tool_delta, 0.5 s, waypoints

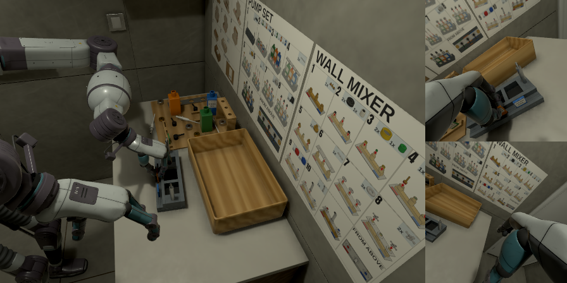R -183 501 264, 1 100 0, 99 -1 12, 119, tips 21 -14 152, 30 130 154, 6 130 154. L -185 753 629, 2 100 0, -98 2 -21, 0, tips 21 -47 152, 34 -67 154, 8 -68 153. Camera 1711, 2 69 72, 100 -2 0

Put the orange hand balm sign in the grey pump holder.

R500500500t500500500i500500500m500500500 L500503501500500499500t502479492i497512495m499509496
